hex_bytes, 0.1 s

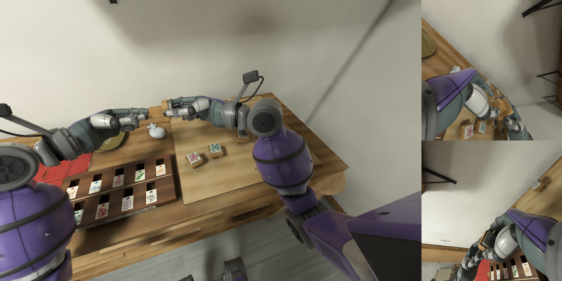R -100 216 279, -97 -3 -25, -25 37 90, 37, tips 15 21 124, 24 73 125, 6 72 125, -10 42 56. L -161 218 264, 96 0 28, 26 -38 -89, 17, tips 15 -24 124, 16 -69 126, 7 -43 74, -10 -40 66. Base. Head -16 50. Camera 1229, 0 77 64, 100 0 0

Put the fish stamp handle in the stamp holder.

800800800800800800C5A8008008008008008008008008008008008007FF8017A8800800800D3C800800800800800800800800800800800800800800800800800
